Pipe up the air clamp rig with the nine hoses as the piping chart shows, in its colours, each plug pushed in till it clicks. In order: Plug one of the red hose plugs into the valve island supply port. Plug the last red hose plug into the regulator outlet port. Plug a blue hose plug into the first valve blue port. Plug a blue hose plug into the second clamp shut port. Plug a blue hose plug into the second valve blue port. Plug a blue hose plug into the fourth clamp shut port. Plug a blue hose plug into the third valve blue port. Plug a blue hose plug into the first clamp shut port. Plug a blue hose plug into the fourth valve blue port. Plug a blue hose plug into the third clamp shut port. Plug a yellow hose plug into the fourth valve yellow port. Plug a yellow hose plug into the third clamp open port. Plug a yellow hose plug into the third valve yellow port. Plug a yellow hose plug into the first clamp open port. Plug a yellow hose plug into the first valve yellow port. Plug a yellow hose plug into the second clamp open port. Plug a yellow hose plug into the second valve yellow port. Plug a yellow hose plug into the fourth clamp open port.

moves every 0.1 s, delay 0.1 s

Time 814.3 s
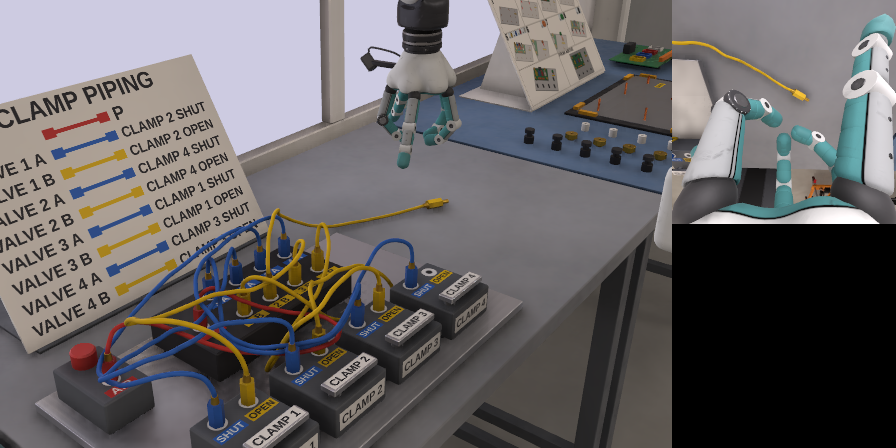C527 R531612538502600500599498489018t500483633i607465634m510514632r490514633l390465632e578482478

R504528502502530500500
R502529500501530501500
R501527500501528501500
R501520500501521500500
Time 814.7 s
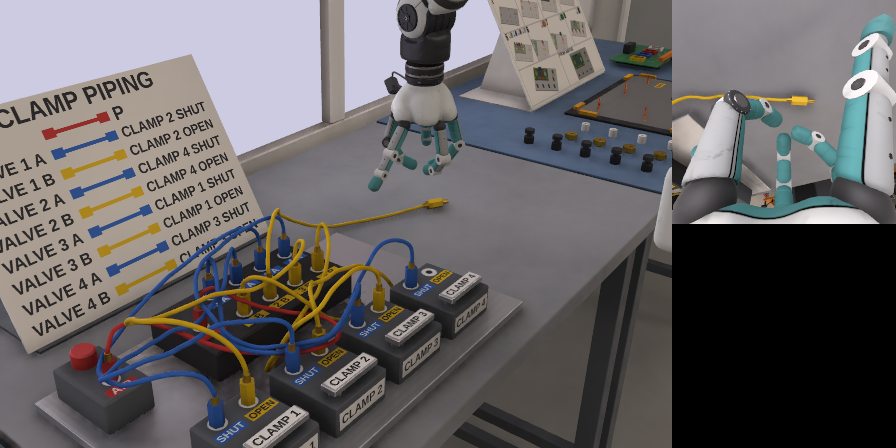C527 R532625539502600501584499446018t500483633i607465634m510514632r490514633l390465632e576490482

R501513499501514500500
R501508499500508501500
R501504499500505501500
hold
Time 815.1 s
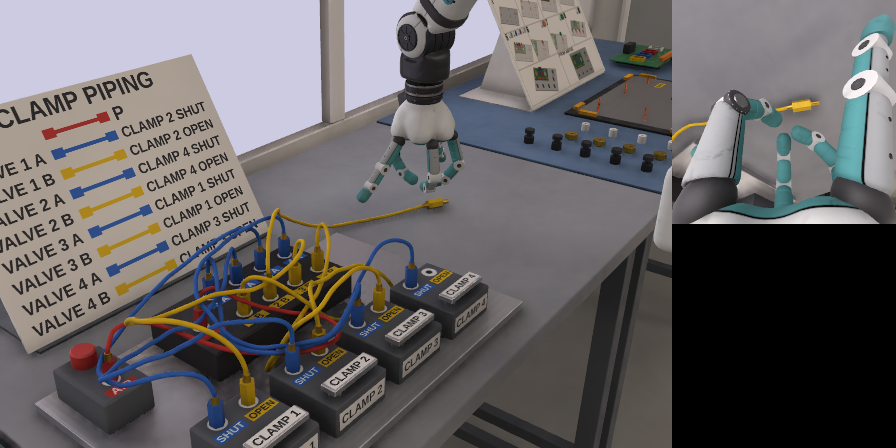C527 R532630539501600501575499433018t500483633i607465634m510514632r490514633l390465632e575492484

hold
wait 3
R500499499
hold
hold
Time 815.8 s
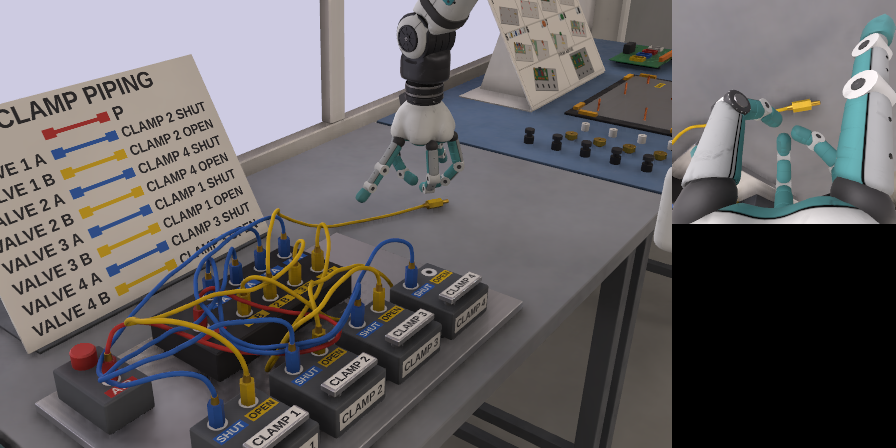C527 R532630539501600501574500433018t500483633i607465634m510514632r490514633l390465632e575492484

R501501499
R502507500t500497500m502502500r498503500
R502512500500501500500
R503515500499501501500
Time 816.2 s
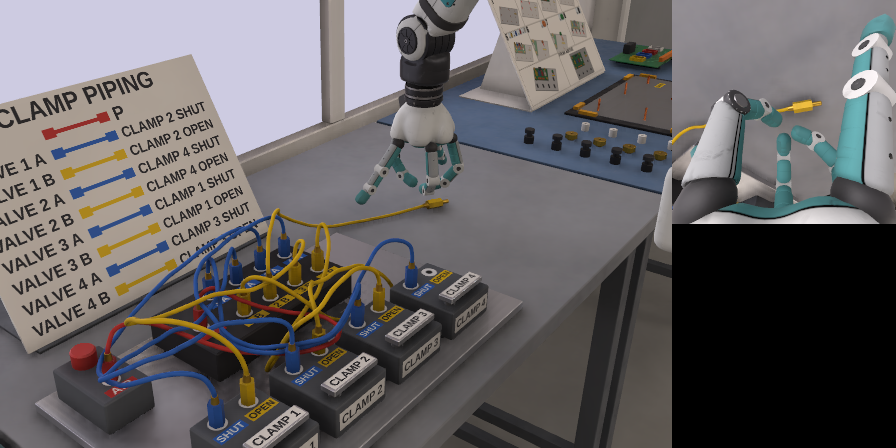C527 R532632539501600501574499433021t500481633i607465634m510514632r489515633l390465632e574494485

R502515500499501501500
R502514500
R502512499
R502508499
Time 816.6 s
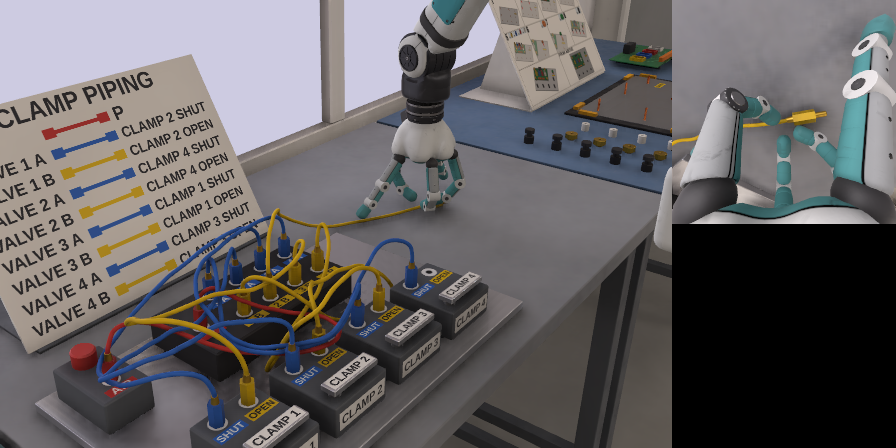C527 R533639539501600500574499432024t500480633i607465634m511516632r488516633l390465632e573499487

R502504499
R501502499
R501502499i504499497
R501502499i504499496
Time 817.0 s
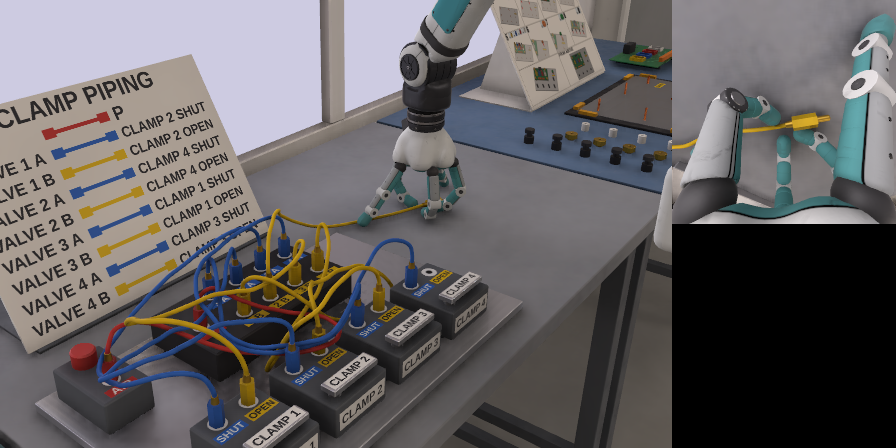C527 R533641539501600500573499432024t500480633i608465634m512516632r488516633l390465632e573500487

Ri504499496l498499498
Ri504499496
Rt500501500m499499500r501499500l497499496
Rt500504500m497497500r503496500
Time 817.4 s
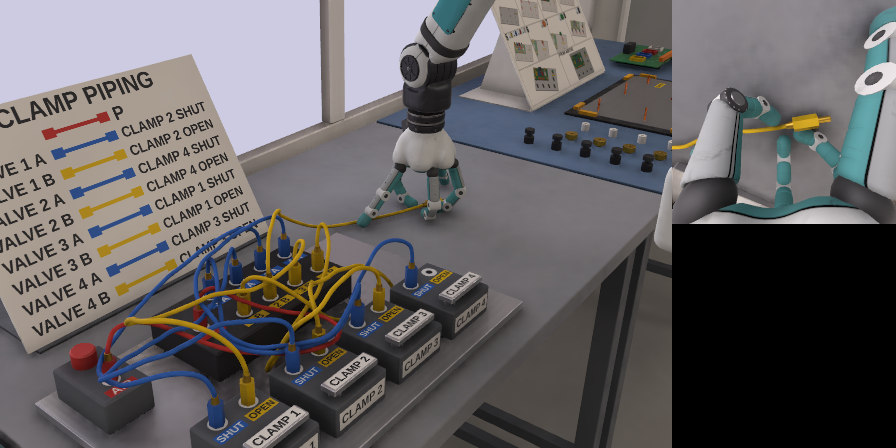C527 R533641539500600500574500432024t500480632i612464630m512516632r488516632l390465632e573500487

Rl497499497
Rt500504501m497497501
Rt500504501m498496501r502497501
Rt500504501m498496501r502497501
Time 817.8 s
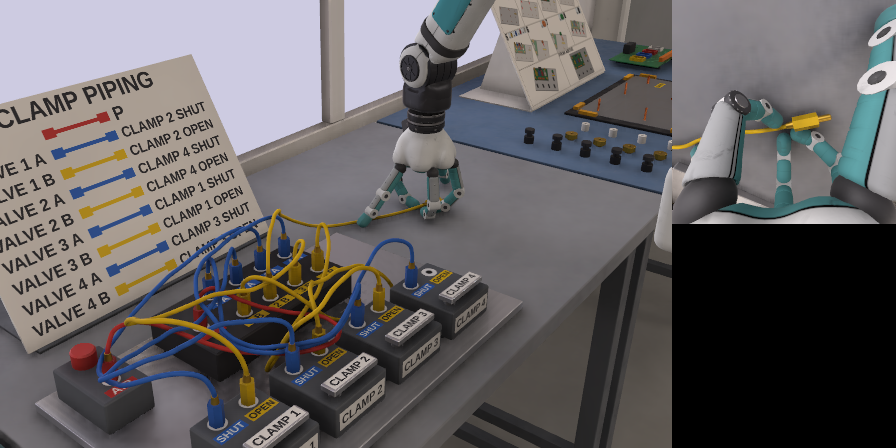C527 R533641539500600500574499432014t500485632i613463629m508512632r491513632l390464632e573500487

Rt500504500m498496500r503496500
Rt500505500m497496500r503496500
Rt500505500m497496500r503496500
R501501500m500501500
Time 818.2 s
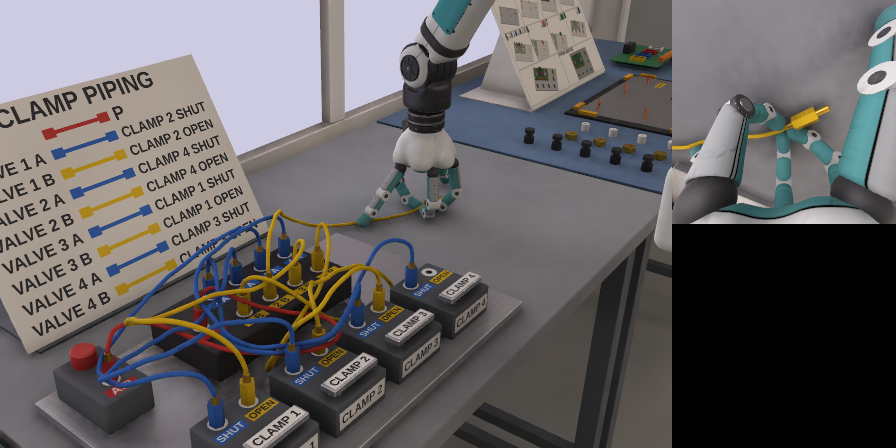C527 R533641539501600500573499432005t500490632i613463629m507508633r493509633l390464632e573500487

Rt500500499m500501500r504496500
Rt500500499r504495500
Rt500502498i500500501m498498498r502499498
Rt500507496i496501504m496495496r503497496l499500499
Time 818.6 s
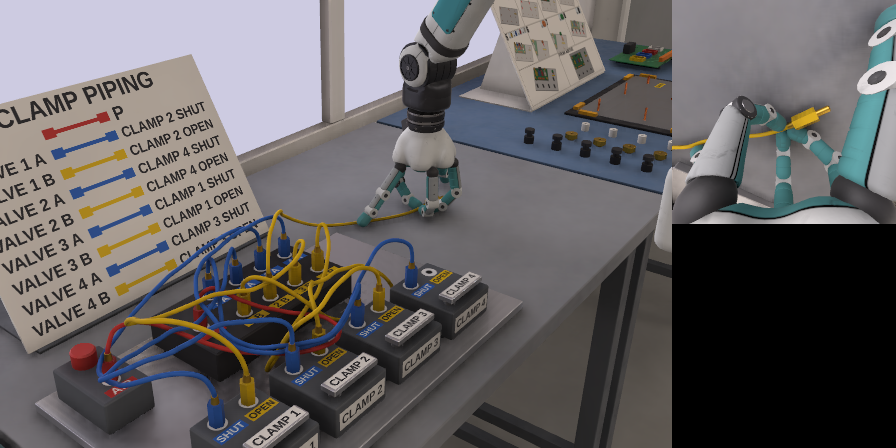C527 R533641539501600500574499432004t500490633i613463629m507509633r494506633l390464632e573500487

Rt500511492i494502505m494492493r506494493l503501502
Rt500512491i492502507m494491492r507493492l506502505
Ri493502506l507502505
R502498499i494502505l507502505
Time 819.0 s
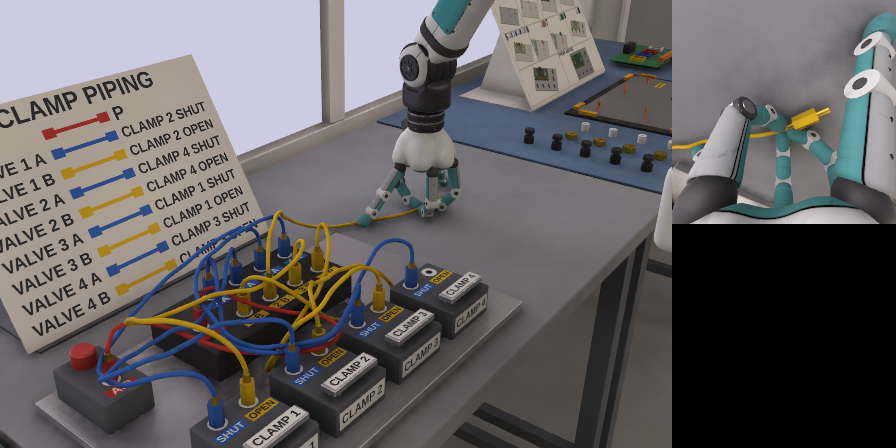C527 R533641539500600500574500432003t500492632i608465634m506509632r494507632l392465634e573500487

R502495499t500510492i493502505l507502505
R502492499
R501490499
R501489499t500507495i495501503m496493495r505495495l499499500
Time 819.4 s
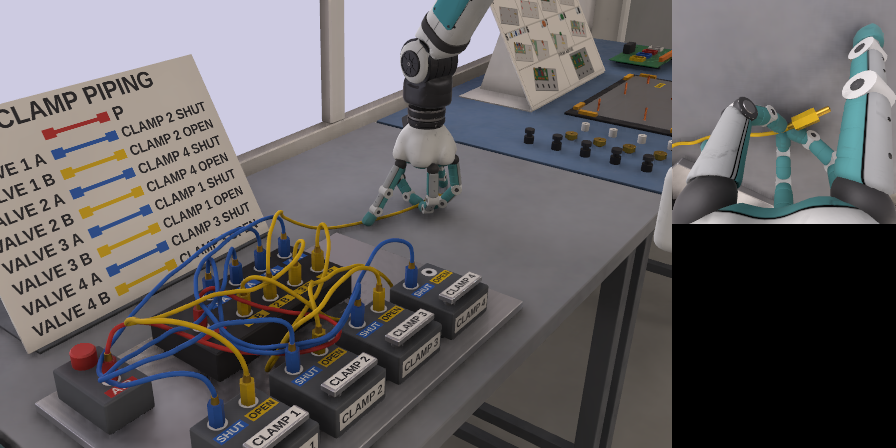C527 R533638539500600500573500432003t500492632i600467639m506509632r494507632l402469641e574497486

R501488499t500505497i494502504m497496497r503497497
R501490500t500501500i513496490m500499500r501500500l484495487
R501494500t500502498i513496490m499498498r502498498l487496489
R501497500t500505497i507498495m497496497r504496497l495499496
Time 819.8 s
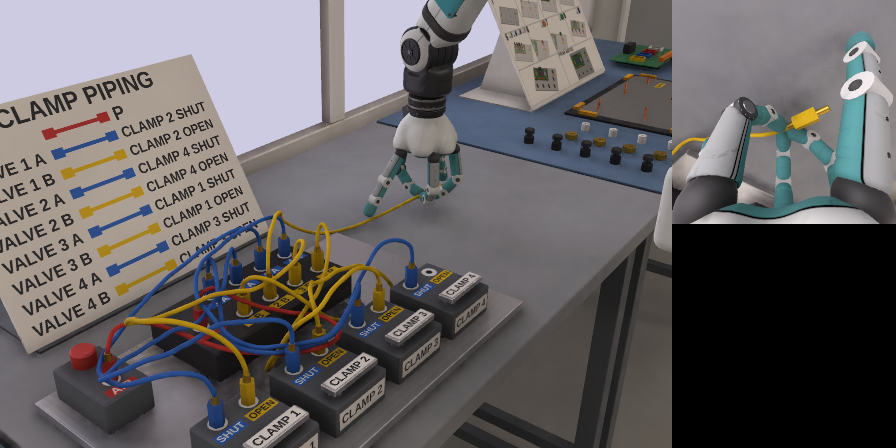C527 R533634539501600500574499432004t500491633i603467638m506509633r494508633l396466636e574495485

Rt500505496i497501502m497495496l506502505
Ri494502505r504496496l506502505
Ri494502505l506502505
R500498499500499500500i494502504l506502504
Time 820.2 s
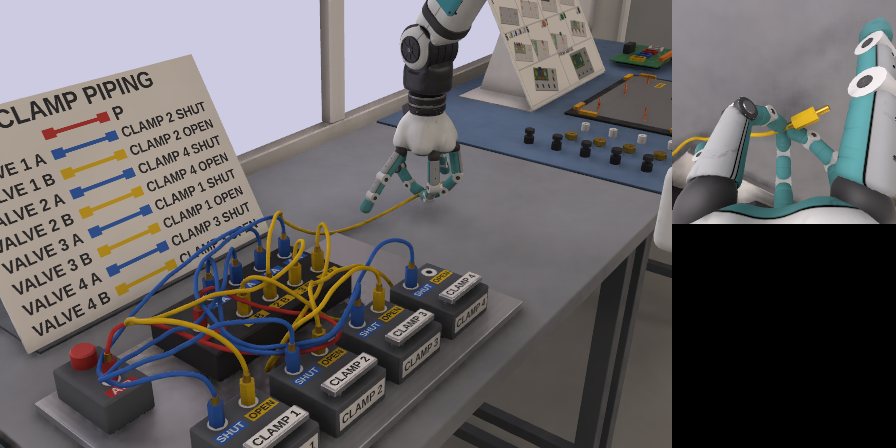C527 R533634539501600500573499432004t500492633i604466637m506509633r494507633l397467637e574495485

R499493496500494501500l506502504
R497487493501487501500
R495479490500479501500i496501503l505501503
R492474487499472501500t500506496i494502503r504495496l504501502
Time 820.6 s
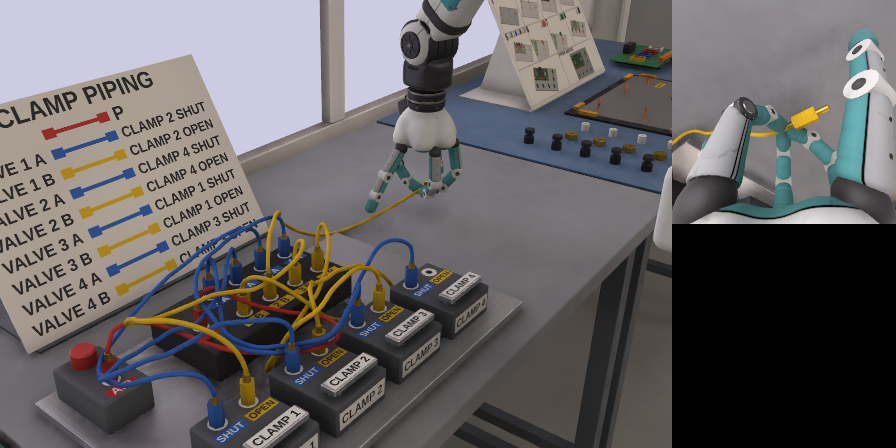C527 R532630537500600500582500443004t500492633i598468640m506509633r494507633l402469641e575490482

R492472486499470501500t500507495i496501502m496494495r505495495
R492472486499469500500t500508494i500500499r505494494l503501501
R492472485498469500500t500508493i498501501m495493494r506493493l503501501
R492472485498469500500t500509492i496501502m494492493r506492493l503501502
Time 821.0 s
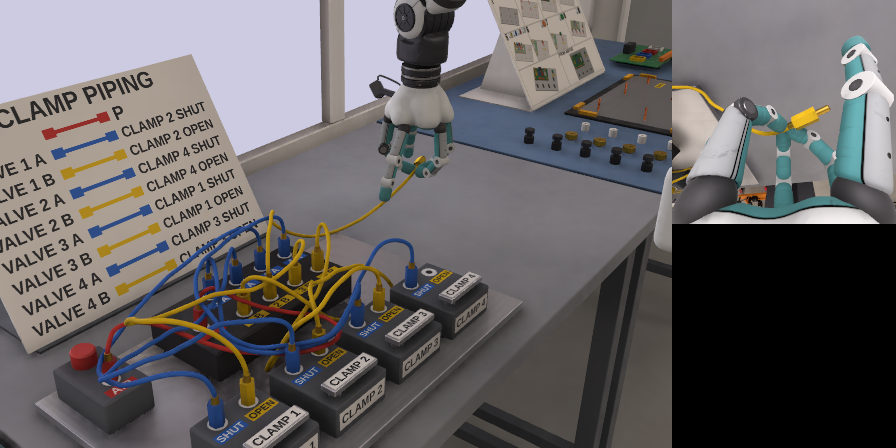C527 R528618531499600499599501487003t500492633i595469642m506509633r494507633l407470643e576482476

R494474485498470500500t500510491m494491492r507491492l503501501
R495475484498470499500
R498478483497469499500i498501501
R501481482497469499500
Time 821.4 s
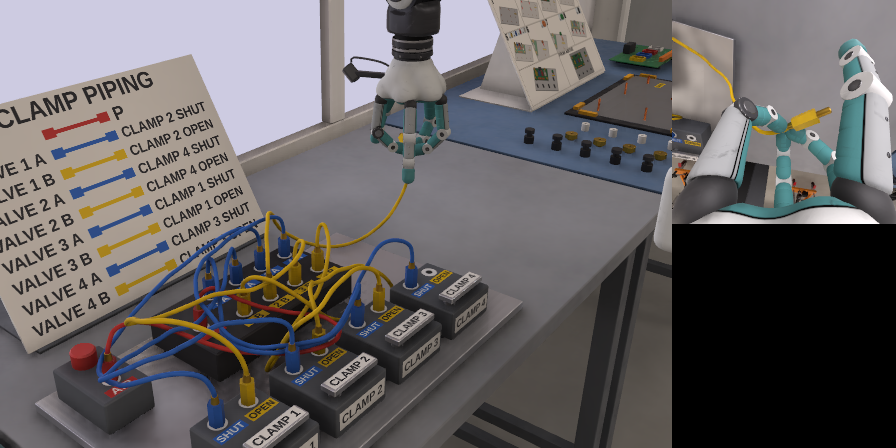C527 R525607524501600496594500533001t500493632i590470645m505507631r494506632l411471645e577476470

R504485480497470498500m495493494
R507488479497470497500
R511492477496470496500
R513494475496470496500
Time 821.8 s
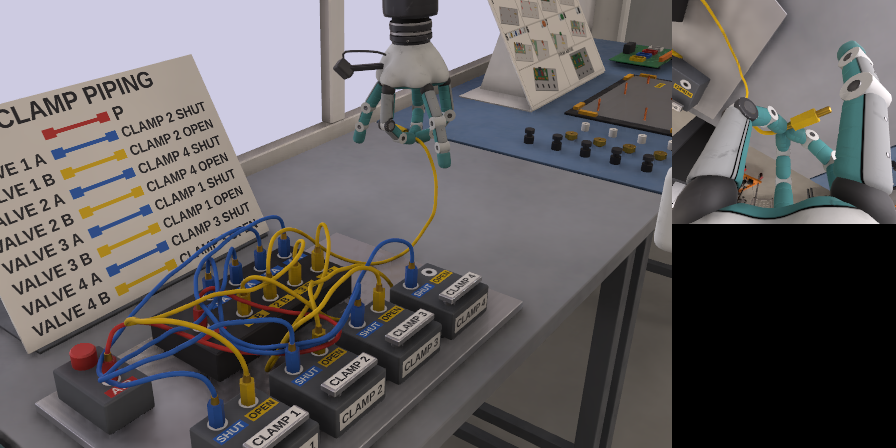C527 R527601515508600494569499573000t500493631i590471645m505507631r494506632l411471645e578471464

R515496474497470495500
R517498474497470495500
R518499473498470494500
R517499473499470494500
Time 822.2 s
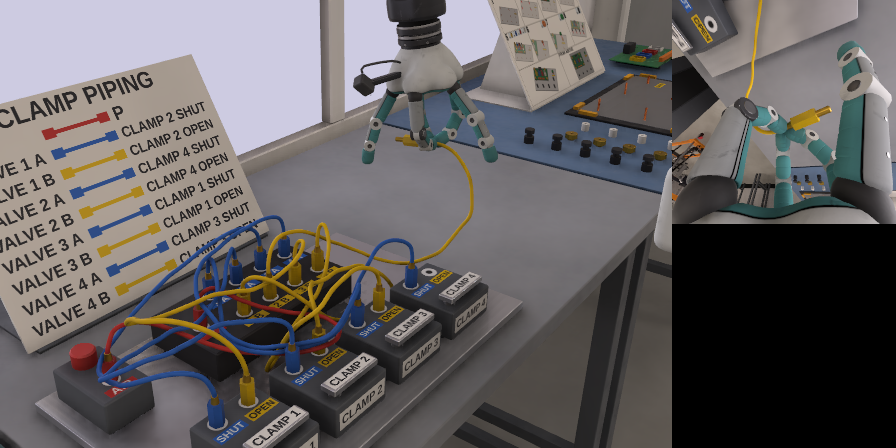C527 R534600503518598495528499596000t500493631i590471645m505507631r494506632l411471645e580467458

R517498473499470494500
R518499473500470494500
R518499473501470494500
R517499473501470494500
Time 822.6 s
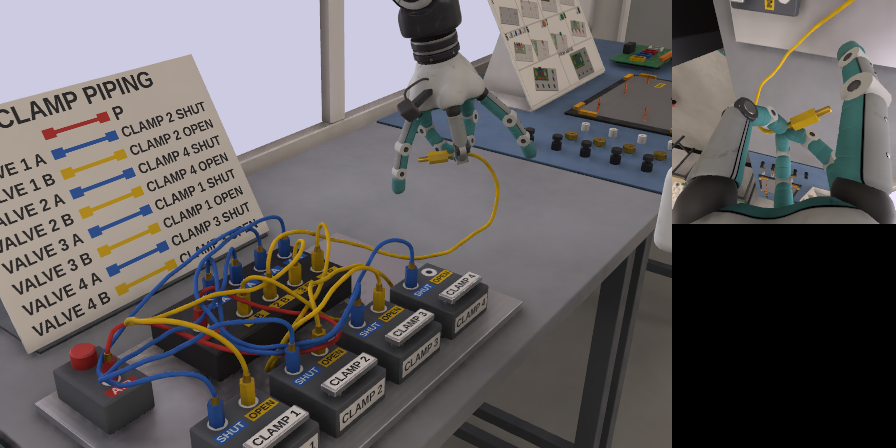C527 R542600491527596506481499598000t500493631i590471645m505507631r494506632l411471645e582462449

R517500473502471494500
R518503472502471494500
R517510472503471495500
R515518475503473496500t500509493
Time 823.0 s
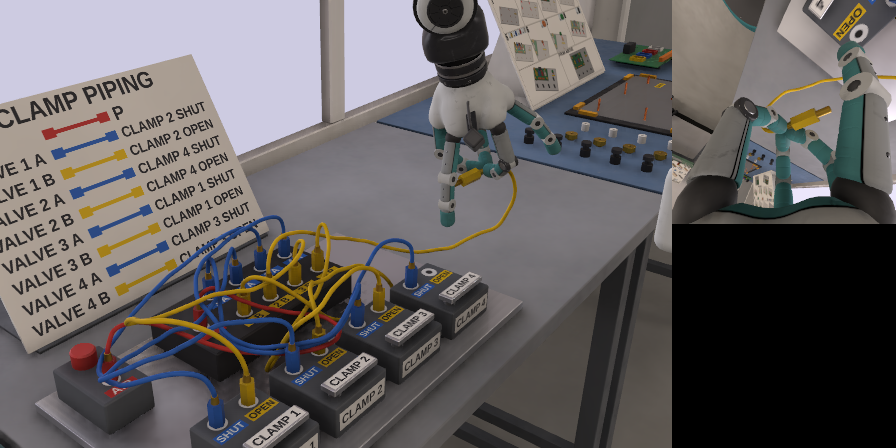C527 R549601480529593523439499580000t500493631i590471645m505507631r494506632l411471645e584458440

R510529482502482497500
R504536489501491499500t500508494i499500500m496495495r506494494
R501532495t500509493m495494494r507493493
R500523498m495493494
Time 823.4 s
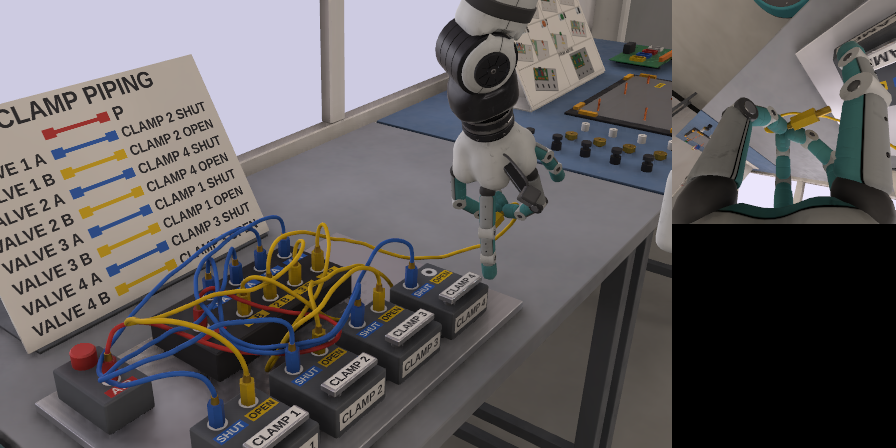C527 R552614473526591532422500563000t500493631i589471645m505507631r494506632l411471645e573464440

R501514499500500500500
R501507499t500506495m497496496r505495495l501500501
R501502500t500504498m498498498r504497497
R501500500
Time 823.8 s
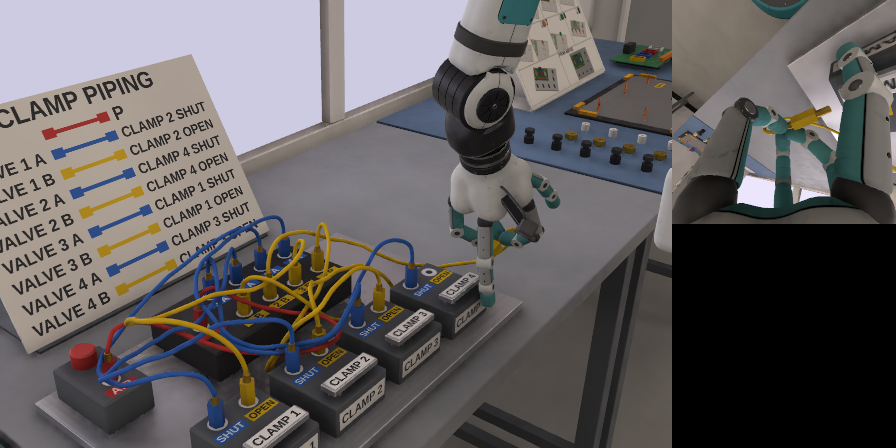C527 R552620472526591532422500563000t500493632i588471645m505507632r494506633l411471645e569467441

Rt500504497
Rr504496496
Rm498496497
hold
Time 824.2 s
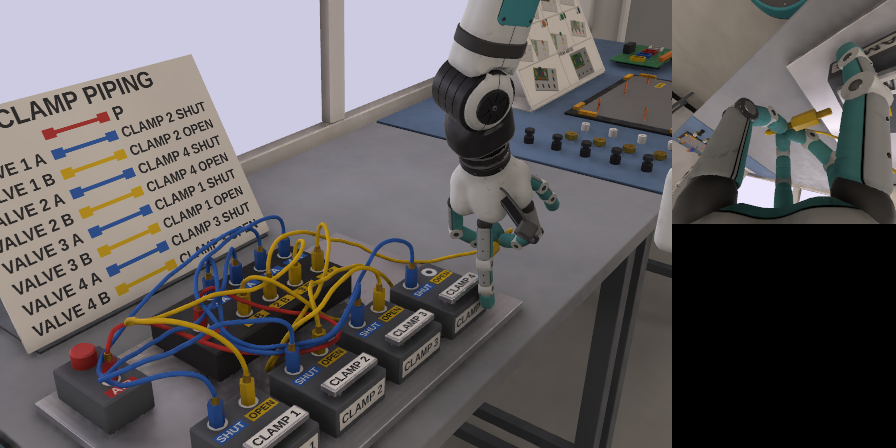C527 R552620472526591532422500563001t500493632i589471645m505508632r494507633l412471646e569467441

Rl499500500
hold
hold
hold
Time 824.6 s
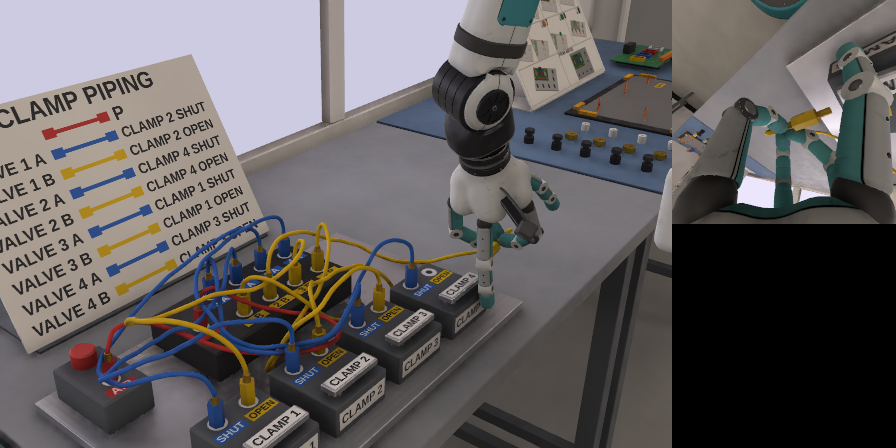C527 R552620472526591532422500563001t500493632i589471645m505508632r494507633l411471645e569467441

Rl500500499
hold
hold
R501500500
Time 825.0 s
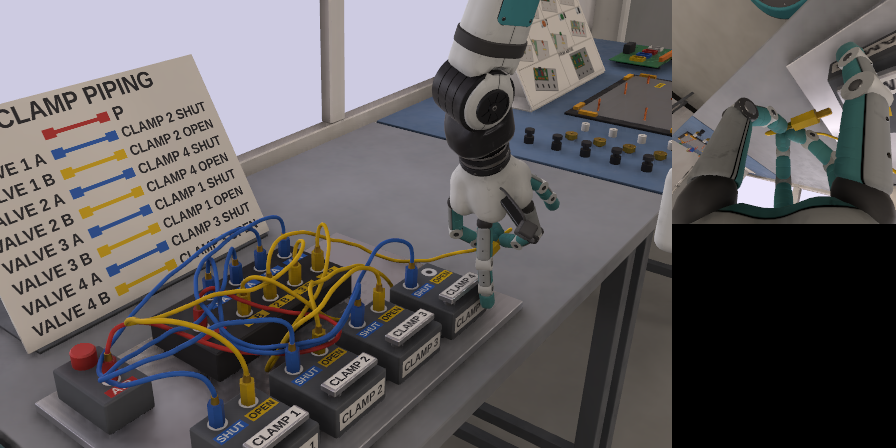C527 R552620472526591532422500563001t500493632i589471645m505508632r494507633l411471645e569467441

R501507498
R501513495
R501511495l500500501
R500505497
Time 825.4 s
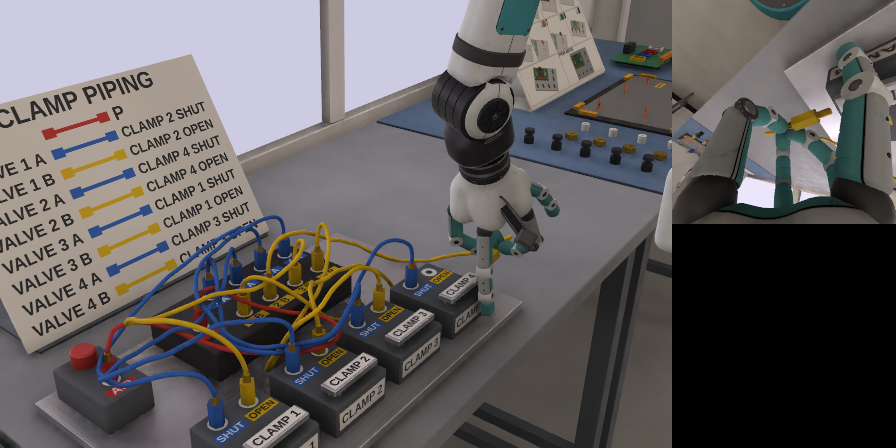C527 R552624471526591532422500563001t500493632i589471645m505508632r494507633l411471645e566470441

R500501498
R500499498
R499495497
R498491497l500500499
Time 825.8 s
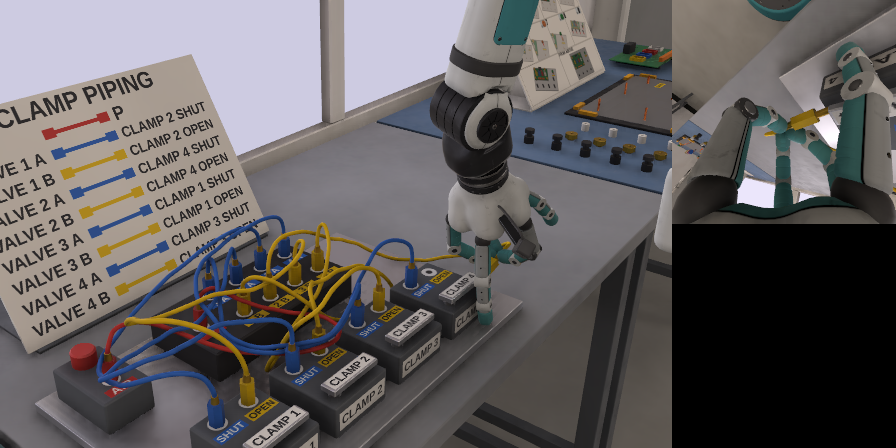C527 R552625470526591532422500563001t500493632i588471645m505508632r494507633l410471645e566470440

R497489496t500506496m497495497r505495496
R496489495499499501500t500507495m497495496r506494495
R495490494t500508494m496494495r506494494
R495490494500500500500t500507494
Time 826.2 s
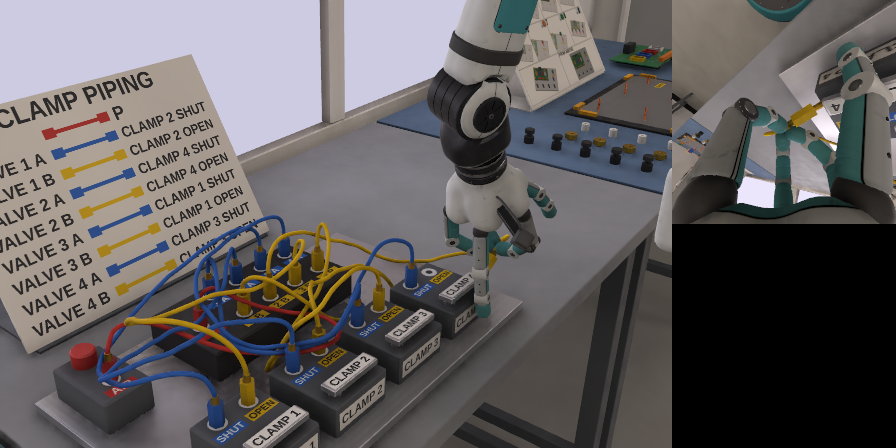C527 R550620468525592532422500562001t500493632i589471645m505508633r494506633l411471645e569467438

R495490493t500505497m498496497r505496496l501500501
R494491492t500504497r504497497
R494493493t500503497i504499498l497499499
R494495493t500504497i506498497m499497498l494498497
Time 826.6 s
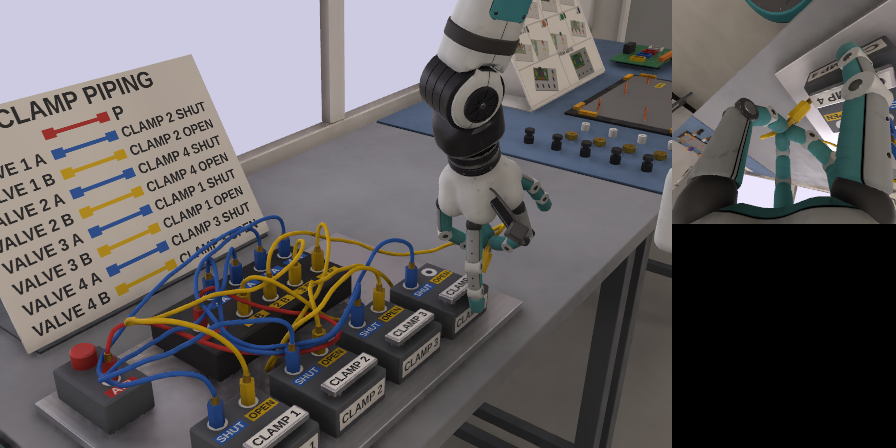C527 R547617465525591532422500562001t500492633i589471645m505508633r494506633l411471645e570465435

R494497493i507498496l493498496
R496497494t500506496i506498497m498496497
R501496500t500506495r505496496
R506495506t500507494m498495496
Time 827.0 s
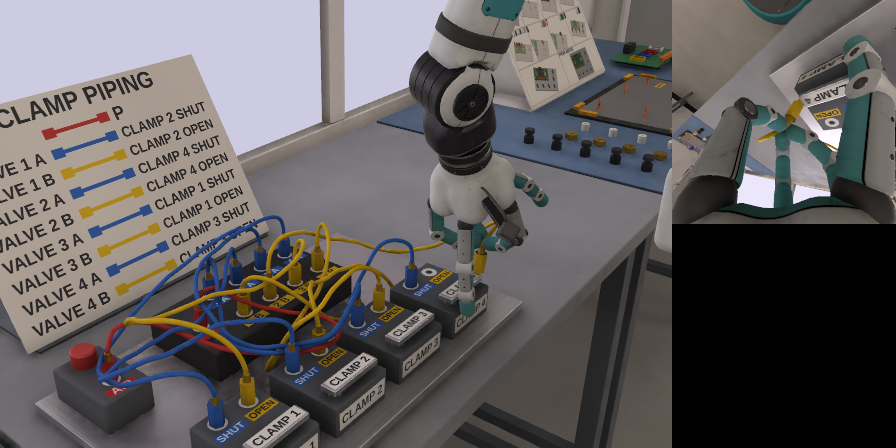C527 R545615462525591532422500562002t500491634i596469641m505508633r494506633l404469642e570465434

R506496506m497494496l499500500
Rt500508493m497494495r506495495
hold
Rt500509492i498501501r506494494l502500501
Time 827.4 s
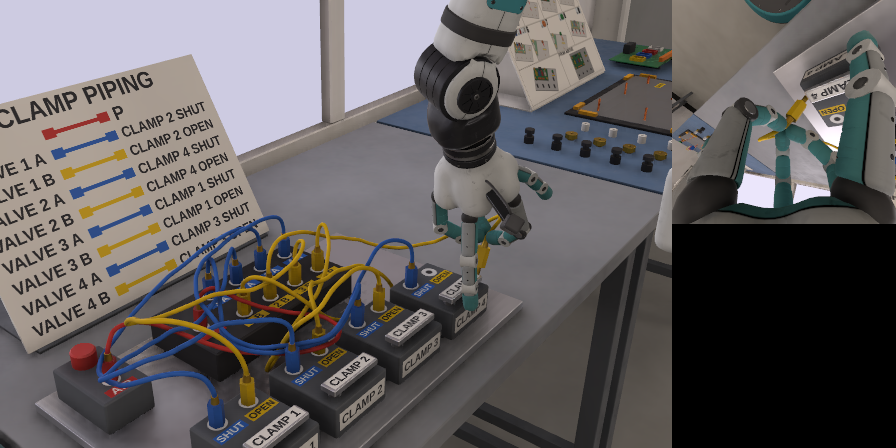C527 R546614464525591532422500562002t500491634i597468641m505508633r494506633l403469641e571464435

Rt500507495i495502503m497495497r505496496l504501502
R501498500t500508493i494502503m497494495r506495495l504501502
R501488500t500509492i495502503m496493494r506494494l505502502
R501477501500502500500t500508493i496501502m496494495r506495495l505502502
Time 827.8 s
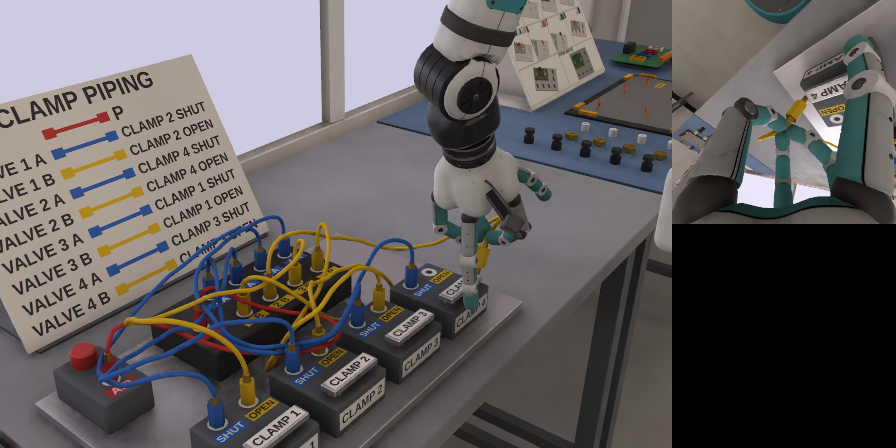C527 R546614464525591532422500562002t500492634i593470643m505508633r494506633l406469643e573463434

R500474500500509500500t500506495m497496497r504497496
R499478501501517499500t500504496i501499499m498497498r504498497l499500500
R496485501501521498500i505498497l495498498
R495490500501523498500i508498496l492497496
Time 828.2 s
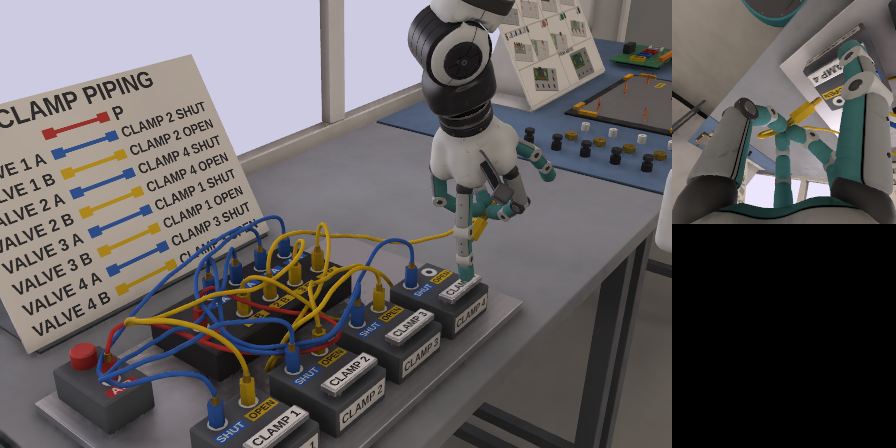C527 R545604464531591528434500575002t500492634i591470644m505508632r494506633l409471644e577460434

R496493500501524498500
R496495500501525498500i504499498
R496496500501526498500i502499499l497499498
R495496500500526498500i502499498
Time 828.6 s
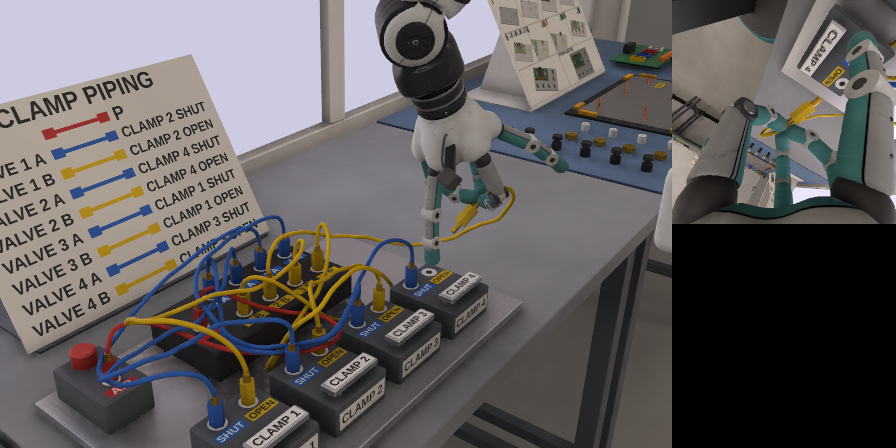C527 R543601464542589515467500594002t500491633i598468641m506508632r494506633l402468641e574463438

R495496500500527498500i503499498l497499498
R495497500500528497500i503499498l497499498
R496498500500529497500
R495497500499529498500
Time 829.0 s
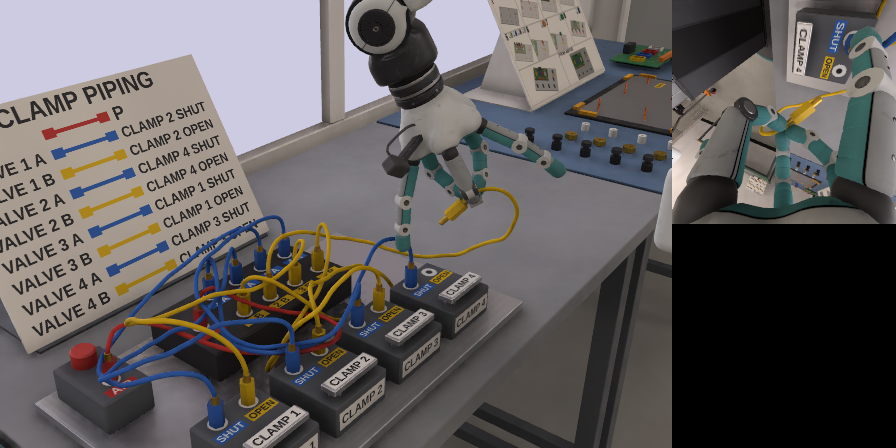C527 R540600463548587496508500600002t500491633i600466639m506508632r494506633l399467639e571467443

R495497500499530498500
R494497501499531498500i504502498l499500499
R493497501499532499500t500506496r504497497
R493497501499533499500i506503497m497496497
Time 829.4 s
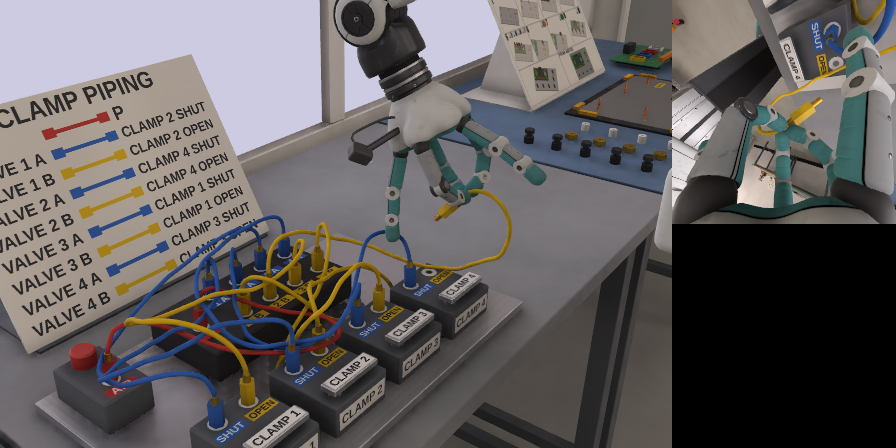C527 R537599461545585473552500586002t500491633i596464641m506508632r494506633l398467638e570470450

R494498501499533499500t500507495r505496496l500500501
R495500499498532499500i500501500l501500501
R495500498498531499500t500506496r504497497l502501502
R495500499498531499500t500505496i501500500m498497498l501500500
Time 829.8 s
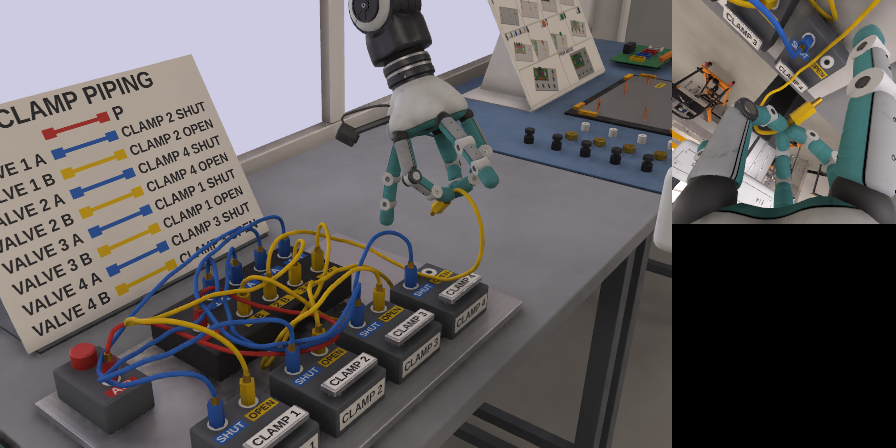C527 R534599461528583452586500551002t500492634i601467639m506508632r494506633l398467638e573470455

R495501499498531500500i502499498l498499499
R495502499497531500500i502499498l497499498
R495503499497530501500i505498496
R495506499497529501500l496499497
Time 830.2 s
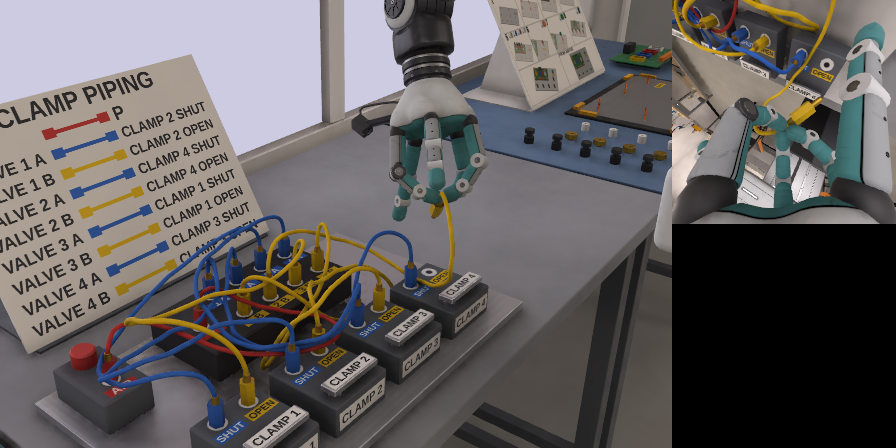C527 R530600460503581441600500505002t500492634i601467639m506508632r494506633l396466637e578468459

R496513499498526501500
R497520499498522501500
R499523499499513500500
R500521499500504500500
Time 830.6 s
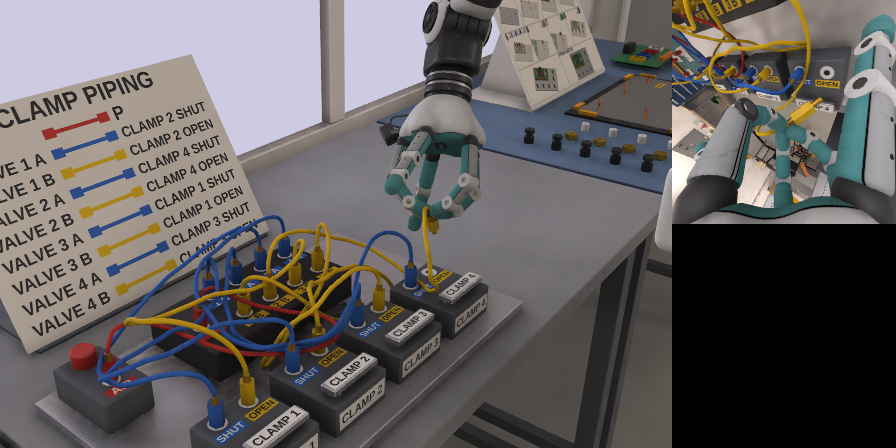C527 R527607459481579441595500469002t500492634i608465634m506508632r494506633l393465635e577471463

R501515499
R501508500i499500500
R501503500i498501501l501500501
Ri498501501l502501501
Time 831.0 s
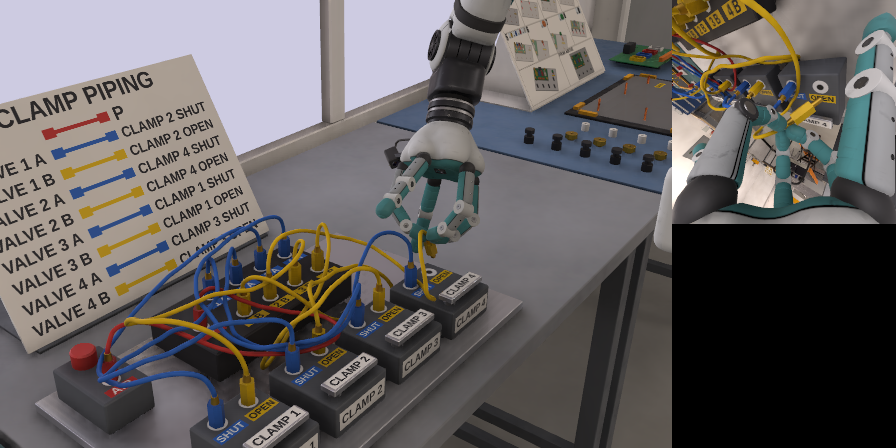C527 R526613459480579441595500468002t500492634i607465634m506508633r494506633l392465634e575474464

R502499500i494502504l502501502
hold
Rl504501503
Ri496501503l502500501
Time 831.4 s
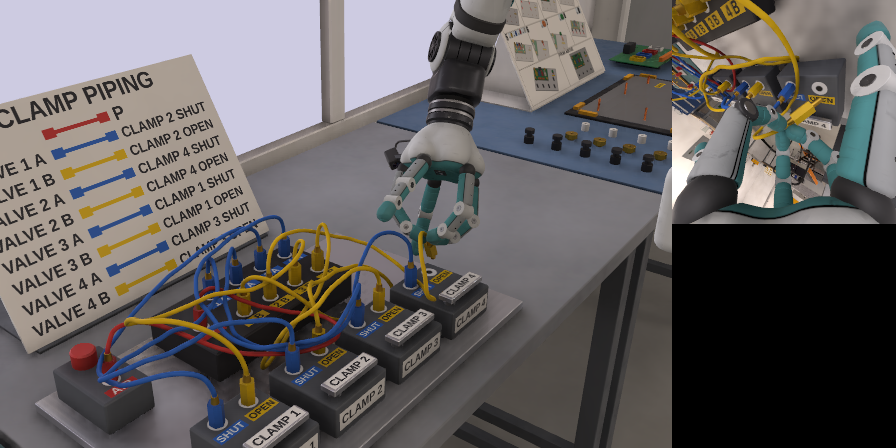C527 R527613459480579442595500468002t500492634i602467638m506508633r494506633l394466636e575474465

R499502500l501500500
R495507500l501500501
R495509498l503501502
R499507496
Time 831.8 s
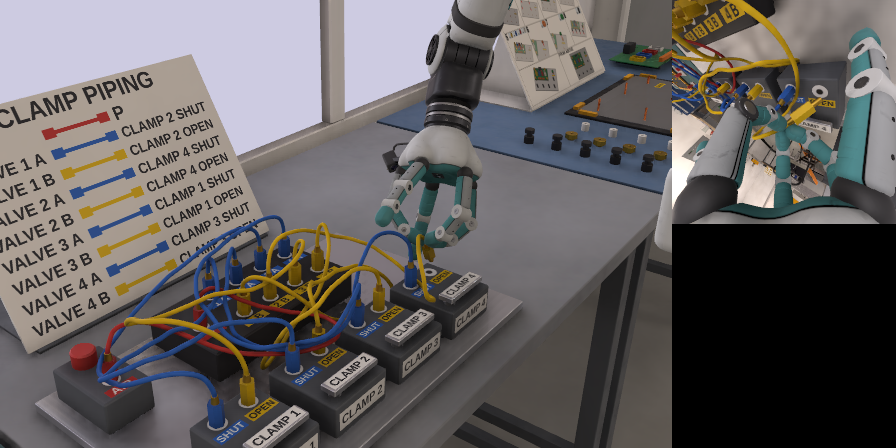C527 R525615459480579442595500468002t500492634i599468640m506508633r494506633l396466637e573476465

R503505495500501501500l501500500
R504504496l501500500
R504503497l502501501
R502502499
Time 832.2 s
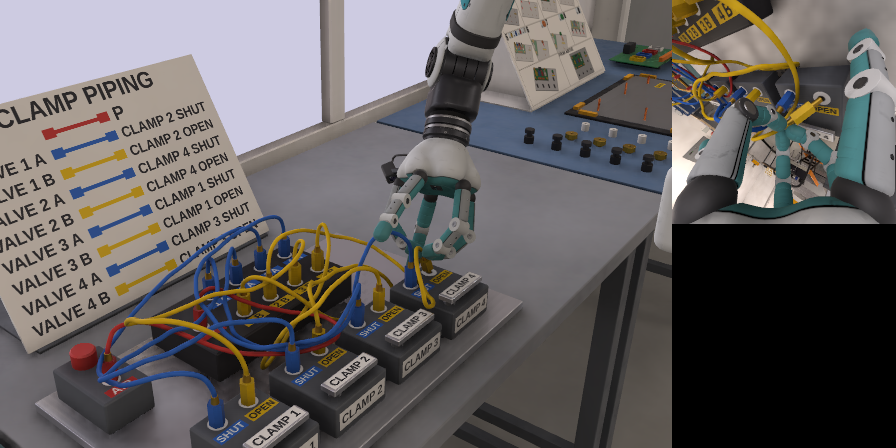C527 R526618457480579442595500467002t500492634i598468640m506508632r494506633l400467639e572477466

R502502501
R502502503
R502501504
R502499506
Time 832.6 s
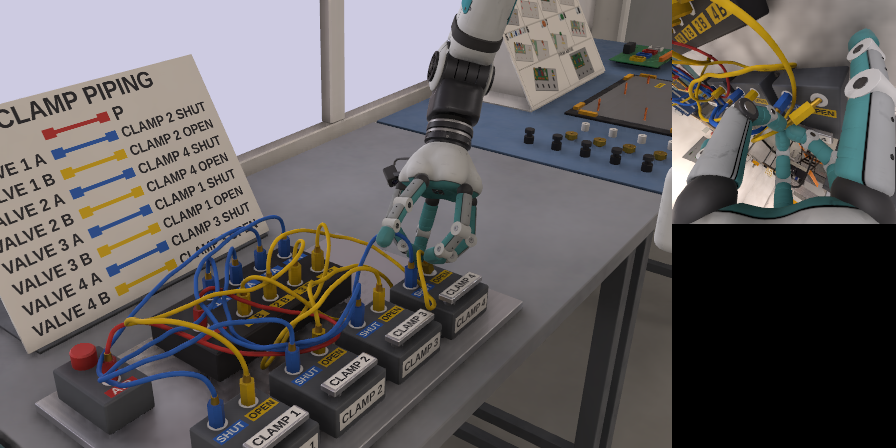C527 R526619458479578442595500467002t500492634i598468640m506508632r494506633l401468640e572477466

R503498507i501500499l499500500
R504498507i502500499l498499499
R504499507
R504499507t500506495m497496497
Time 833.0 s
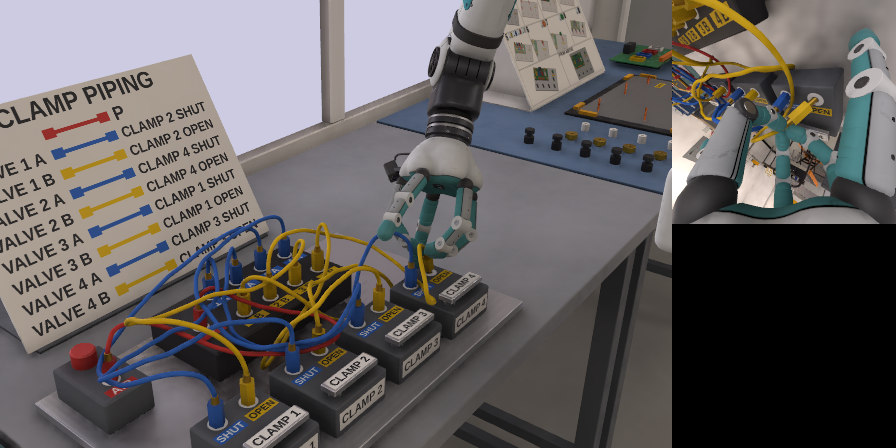C527 R526617460479578442595501467002t500492634i600468639m506508632r494506633l400468639e573477467

R505500507t500507495r505496496
R505500507i499500500m497495496l501500500
R505500507t500506496m497496497r504497497
R504501507t500505497i501499499m498496498l499500499
